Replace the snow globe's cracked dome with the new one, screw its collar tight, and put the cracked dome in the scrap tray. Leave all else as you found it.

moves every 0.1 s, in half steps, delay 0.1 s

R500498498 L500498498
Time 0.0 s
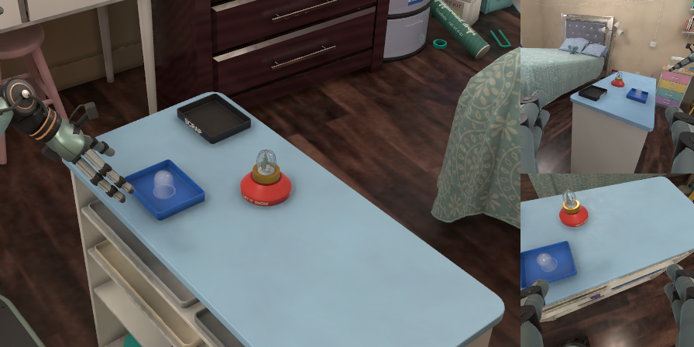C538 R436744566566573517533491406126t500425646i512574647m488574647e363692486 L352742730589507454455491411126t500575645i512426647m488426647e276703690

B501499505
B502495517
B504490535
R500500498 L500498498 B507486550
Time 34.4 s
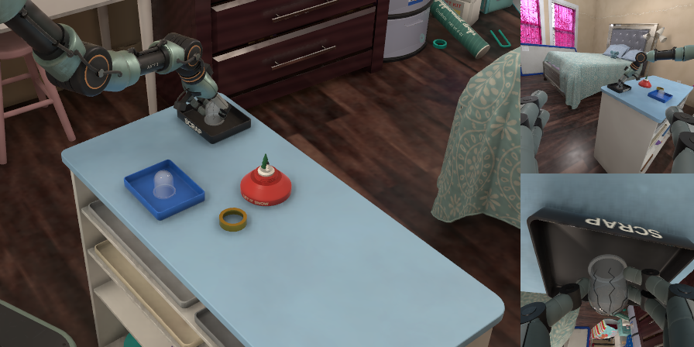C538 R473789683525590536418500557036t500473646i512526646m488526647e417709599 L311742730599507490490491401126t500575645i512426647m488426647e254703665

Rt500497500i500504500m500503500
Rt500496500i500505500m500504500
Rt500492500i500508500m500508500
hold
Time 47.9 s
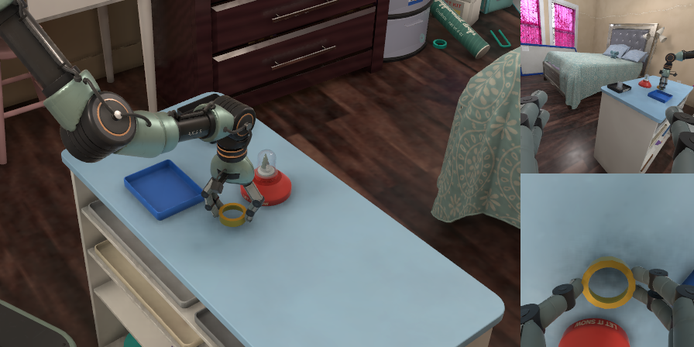C538 R489789593500600500405500532050t500466645i512534646m488534647e437701539 L311742730599507490490491401126t500575645i512426647m488426647e254703665

R513428519500468500500t500517496i500486497
R520434533500464500500
R525444540500464500500
R527450546500464502500
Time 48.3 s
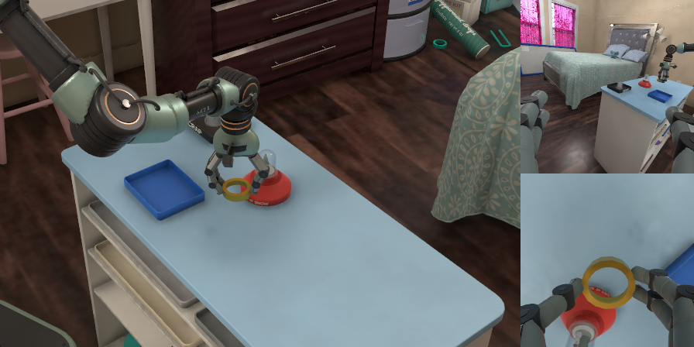C538 R491774597501600500401501510050t500466645i512534646m488534647e443695537 L311742730599507490490491401126t500575645i512426647m488426647e254703665

R529454548500464500500
R532466552500464500500
R534476556498464500500
R534486558498466500500
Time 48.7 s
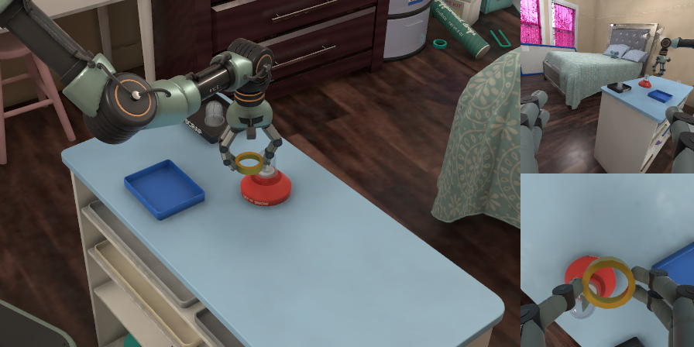C538 R498766607500600500401500484050t500466645i512534646m488534647e446697548 L311742730599507490490491401126t500575645i512426647m488426647e254703665

R532494552500470498500
R525500538500478498500
R516500523500486498500
hold
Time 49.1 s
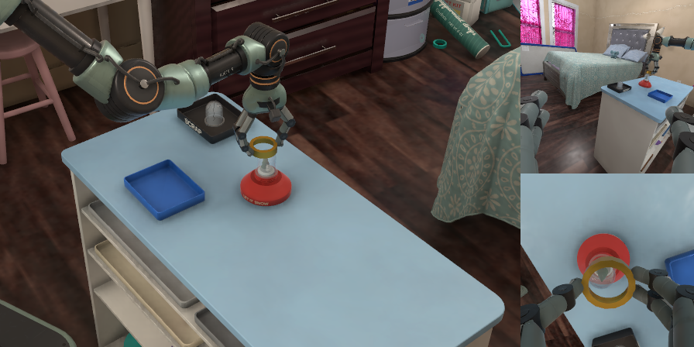C538 R504764618500600500407500463050t500466645i512534646m488534647e446698564 L311742730599507490490491401126t500575645i512426647m488426647e254703665

hold
R498498498
hold
hold
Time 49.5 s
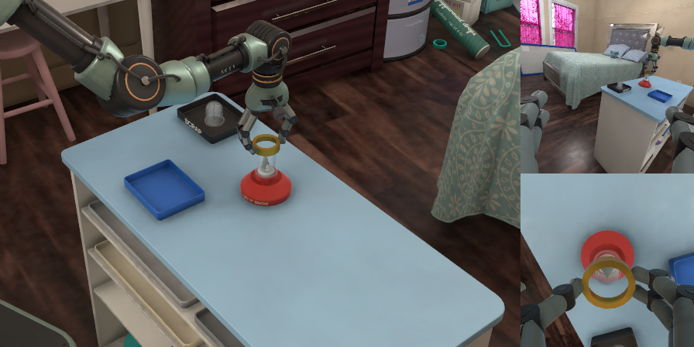C538 R505764620501600500408500461050t500466645i512534646m488534647e447698566 L311742730599507490490491401126t500575645i512426647m488426647e254703665

hold
R500506498
R500518498
R500532500
R500544502
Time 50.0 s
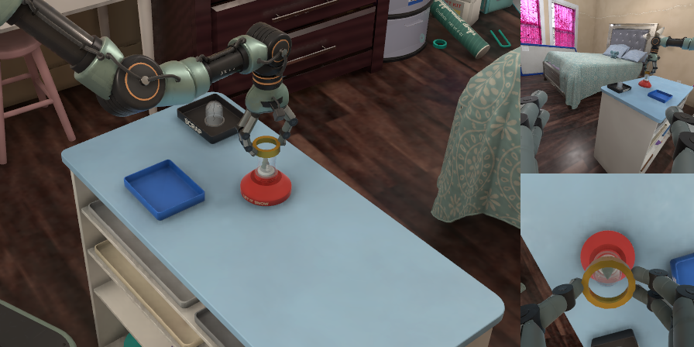C538 R505767620500600500408500461050t500466645i512534646m488534647e446699568 L311742730599507490490491401126t500575645i512426647m488426647e254703665

R500550500502498500500
R498546500
R500536498500500500500
R500524498
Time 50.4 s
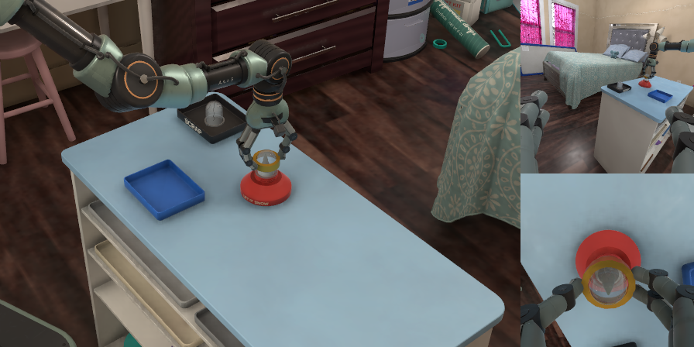C538 R506776620500600500408500460050t500466645i512534646m488534647e445700572 L311742730599507490490491401126t500575645i512426647m488426647e254703665

R500516498
R498510498
R498504500
R498504498
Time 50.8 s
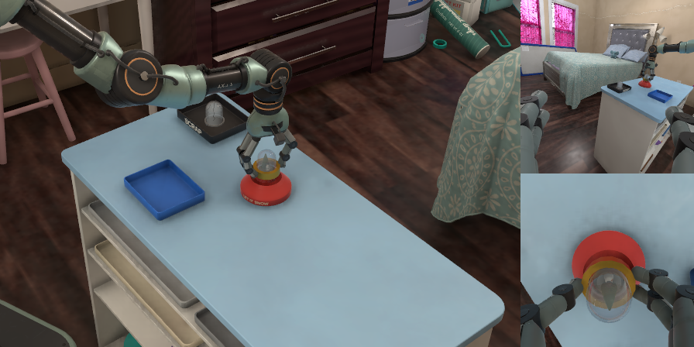C538 R506781620500600500408500460050t500466645i512534646m488534646e444700575 L311742730599507490490491401126t500575645i512426647m488426647e254703665

hold
hold
R498498498
R498492496
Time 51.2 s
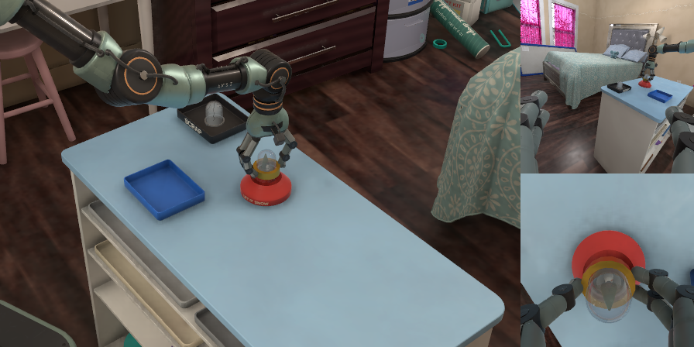C538 R506781620500600500408500460050t500466645i512534646m488533646e444700575 L311742730599507490490491401126t500575645i512426647m488426647e254703665

hold
hold
R498500498
R498502498
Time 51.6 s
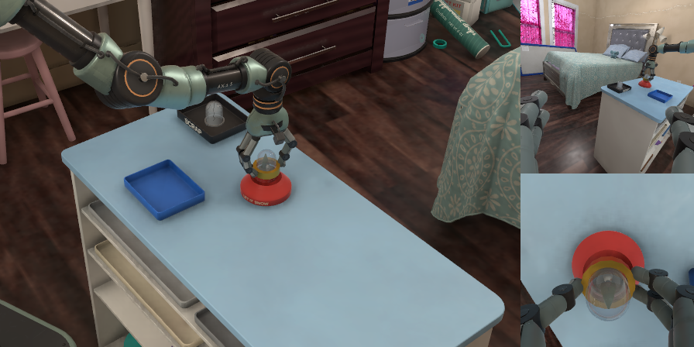C538 R506780620500600500408500460050t500466645i512534646m488533646e444700574 L311742730599507490490491401126t500575645i512426647m488426647e254703665

R498504500
R500504500
R500502498
hold
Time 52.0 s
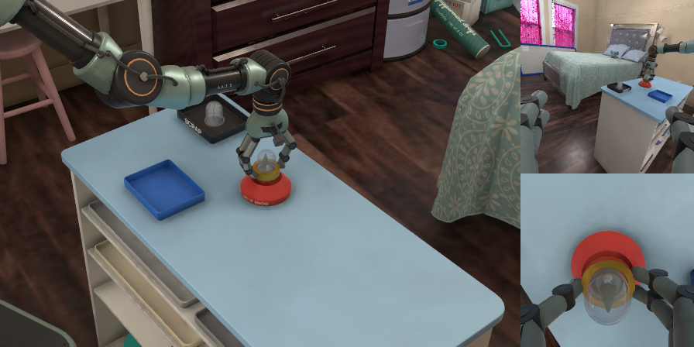C538 R505781620500600500408500460050t500466645i512534646m488533646e444700574 L311742730599507490490491401126t500575645i512426647m488426647e254703665

hold
R500500498500546500500
R500502498500594500500
R498502498500614500500
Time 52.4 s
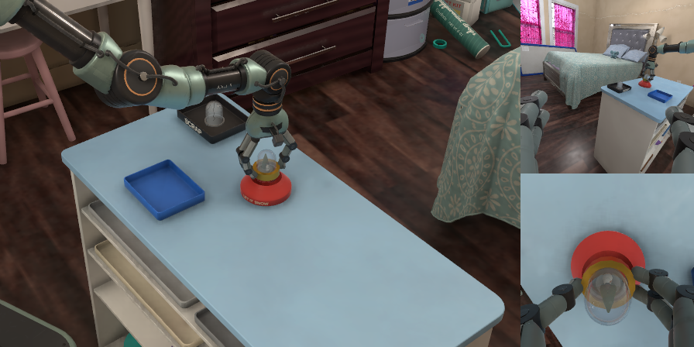C538 R505781620500600500404500472050t500466645i512534646m488533646e444700574 L311742730599507490490491401126t500575645i512426647m488426647e254703665

R498502500500616500500
R498502500500616500500
R498502500502616500500
R498502500502618500500
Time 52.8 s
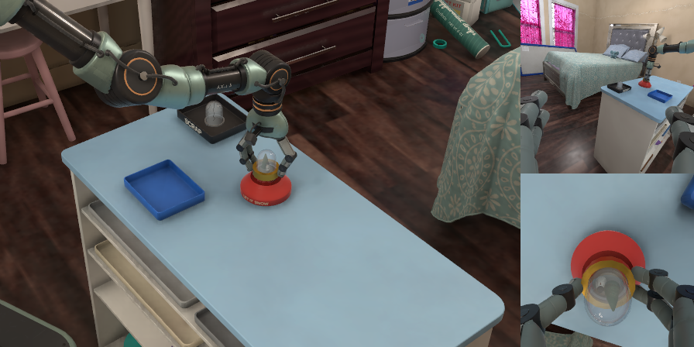C538 R505781620500600500414500550050t500466645i512534646m488533646e444700575 L311742730599507490490491401126t500575645i512426647m488426647e254703665

R498502500502618500500
R500502500500616500500
R500502502500616500500
R500502502502618500500t500519496i500486498
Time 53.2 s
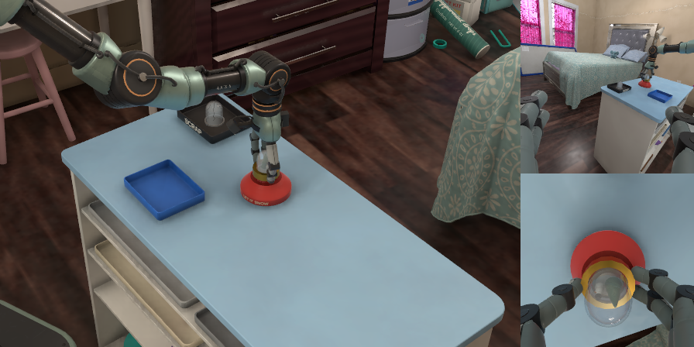C538 R505781620500600500491500600051t500466645i512533646m488533646e444700575 L311742730599507490490491401126t500575645i512426647m488426647e254703665

R500502502502616500500
R500502500502614500500
R500502500500616500500
R500502500500616500500
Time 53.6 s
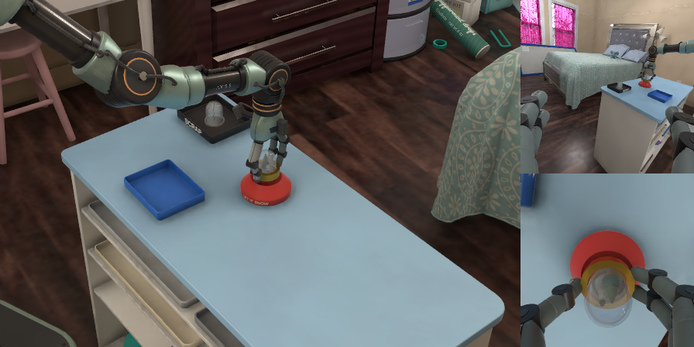C538 R505782620500600500568500573051t500466645i512533646m488533646e444700575 L311742730599507490490491401126t500575645i512426647m488426647e254703665

R500502502502616500500
R500502500502618500500
R500502500502618500500
R500504500500618500500
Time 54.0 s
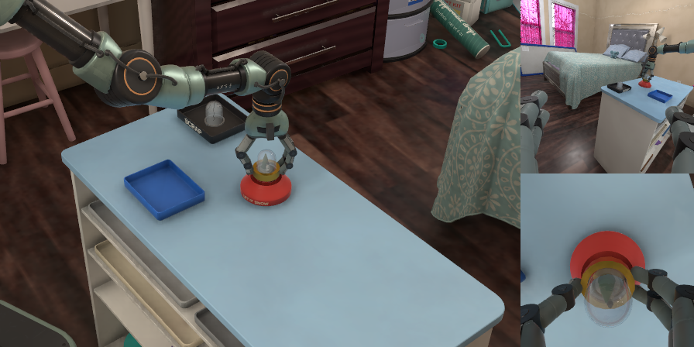C538 R505782620500600500600500510051t500466645i512533646m488533646e444700575 L311742730599507490490491401126t500575645i512426647m488426647e254703665

R500504500500616500500
R500504500500616500500
R500504500500614498500
R500504500500618500500
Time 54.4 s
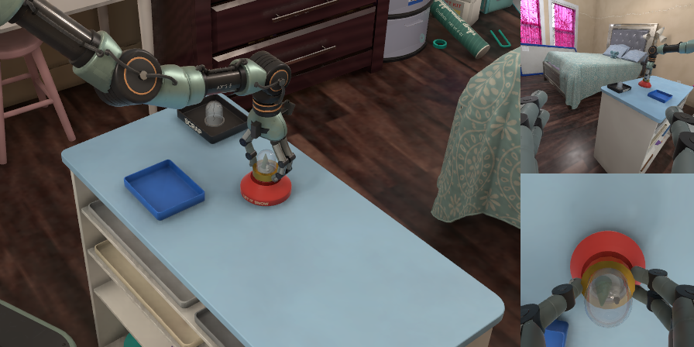C538 R505782620500600500566500425050t500466645i512533646m488533646e444700575 L311742730599507490490491401126t500575645i512426647m488426647e254703665

R500504500500618500500t500514497i500490498m500491499
R500504500500616500500t500504500i500496500m500497500
R500504500500608500500t500499500i500501500m500501500
R500504498500570500500t500497500i500502500m500501500
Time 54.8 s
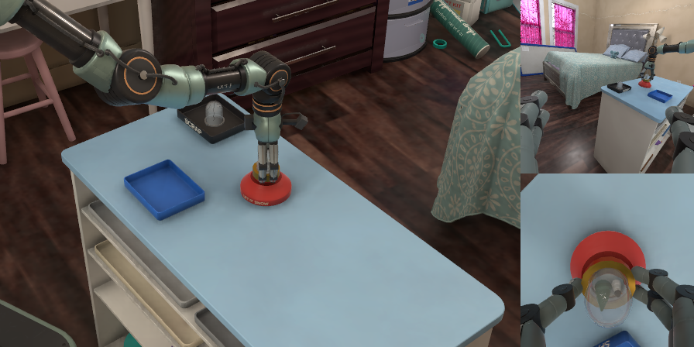C538 R505782620500600500499500400051t500466645i512534646m488534647e444700575 L311742730599507490490491401126t500575645i512426647m488426647e254703665

R498504498500528500500t500496500i500503500m500502500
Rt500496500i500503500m500503500
Rt500494500i500506500m500506500
Rt500496500i500504500m500505500
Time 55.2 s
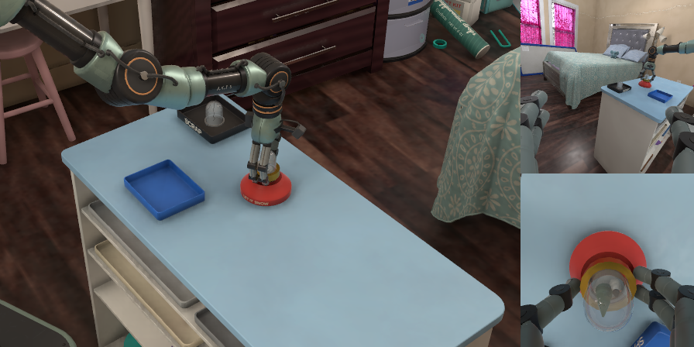C538 R505783620500600500467500405058t500462646i512537647m488536647e444700575 L311742730599507490490491401126t500575645i512426647m488426647e254703665

Ri500503500
R500496498500488500500
R500498498500448500500
R500498498500408500500
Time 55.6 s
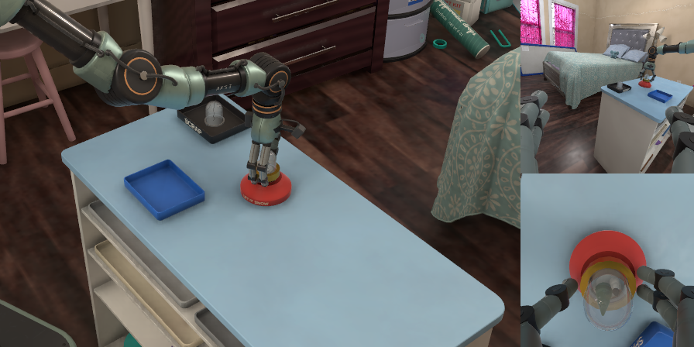C538 R505783620500600500470500405066t500458646i512541647m488541647e444700575 L311742730599507490490491401126t500575645i512426647m488426647e254703665

R498498498500388500500
R498496498500384500500
R498498498500382500500
R500498498502384500500
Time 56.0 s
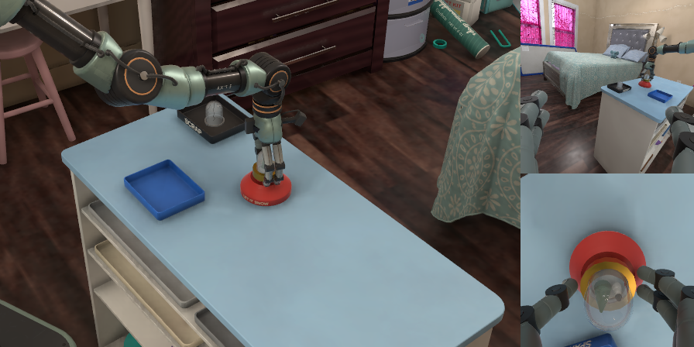C538 R505783620500600500542500409066t500458646i512541647m488541646e444700575 L311742730599507490490491401126t500575645i512426647m488426647e254703665

R500498500502386500500
R500496498500382500500
R498496498500382500500
R498498498500384500500
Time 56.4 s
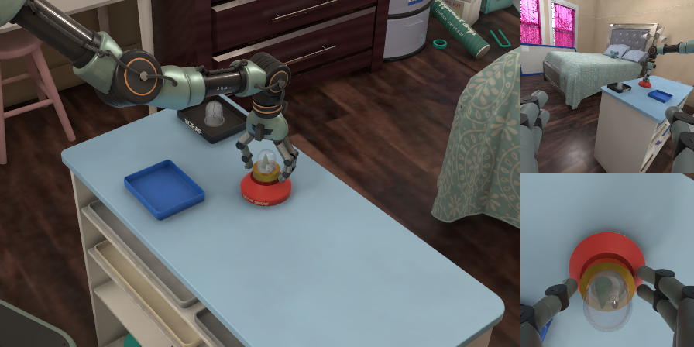C538 R505782620500600500595500470066t500458646i512541647m488541646e444700575 L311742730599507490490491401126t500575645i512426647m488426647e254703665

R500498498500386500500
R500498500500384500500
R498498498500382500500
R498498498500386500500
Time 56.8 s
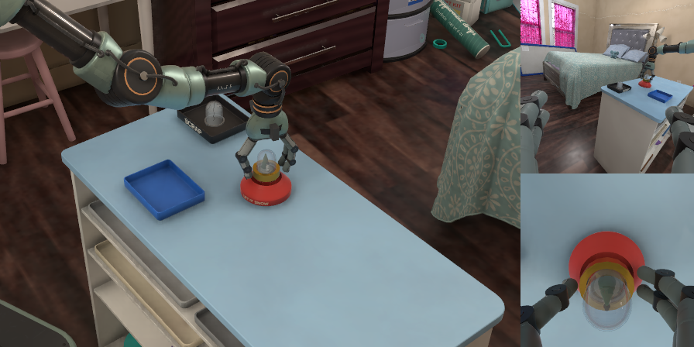C538 R505782620500600500586500552066t500458646i512541647m488541646e444700575 L311742730599507490490491401126t500575645i512426647m488426647e254703665

R500498498500384500500
R500496498500384500500
R498498498500382500500
R498498498500384500500
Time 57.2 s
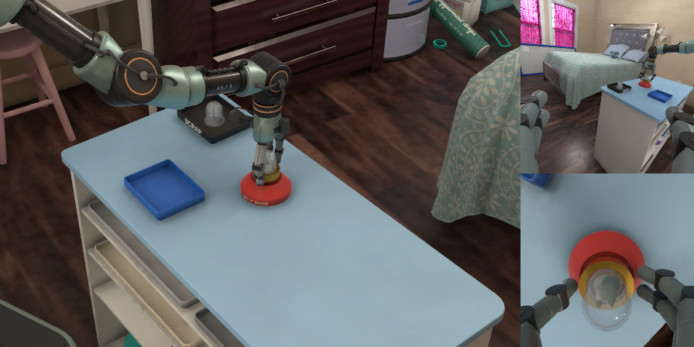C538 R505782620500600500519500598066t500458646i512541647m488541646e444700575 L311742730599507490490491401126t500575645i512426647m488426647e254703665

R500498498500384500500
R500496498500384500500
R500496498500386500500
R498498498500386500500
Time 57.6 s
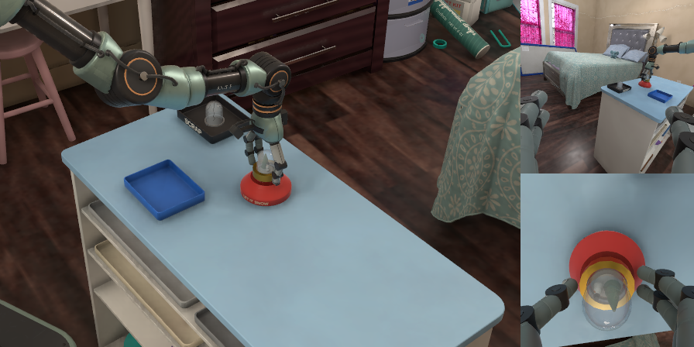C538 R505782620500600500440500580066t500458646i512541647m488541646e444700575 L311742730599507490490491401126t500575645i512426647m488426647e254703665

R498498498500384500500
R498498498500382500500t500505500i500495500m500495500
R498498498500386500500i500490500m500490500
R500498498500394500500t500505500i500495500m500495500
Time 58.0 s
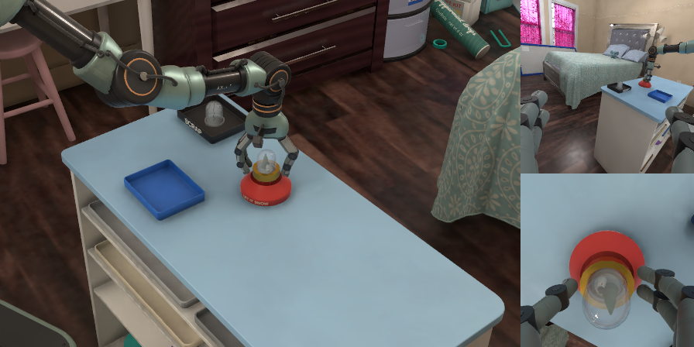C538 R505782620500600500400500499062t500460646i512539647m488539647e444700575 L311742730599507490490491401126t500575645i512426647m488426647e254703665

R500498498500434500500t500505500i500495500m500495500
Rt500501500i500499500m500499500
Rt500509498i500492499m500493499
Rt500517496i500486497m500487497
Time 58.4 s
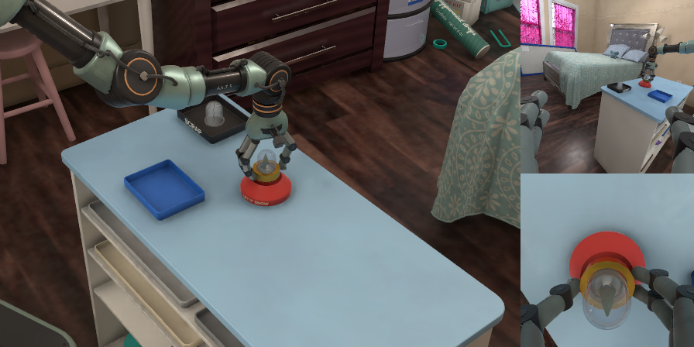C538 R505782620500600500408500460054t500463646i512534647m488534647e444700575 L311742730599507490490491401126t500575645i512426647m488426647e254703665

R498498500502510500500t500523494i500482496m500483496
R498498500502552500500
R498498498500592500500t500523494i500482496m500483496
R498498498500612500500t500522494
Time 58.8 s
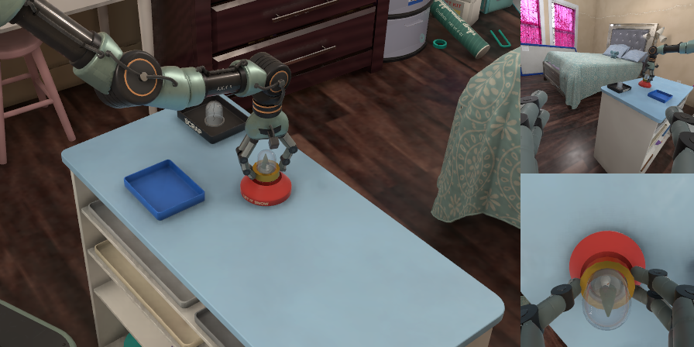C538 R505782620500600500401500484051t500465645i512533646m488533646e444700574 L311742730599507490490491401126t500575645i512426647m488426647e254703665

R498498500500614500500m500483497
R498498498500618500500
R498498498500616500500t500521495i500483497m500484497
R498498498500616500500
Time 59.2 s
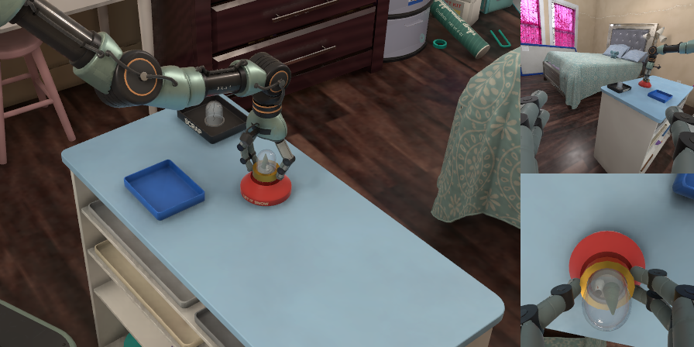C538 R505782620500600500428500569051t500465645i512533646m488532646e444700575 L311742730599507490490491401126t500575645i512426647m488426647e254703665

R498498498500618500500t500520495i500484497m500485497
R498498500500616500500
R498498500500616500500
R498498498500614500500t500519496
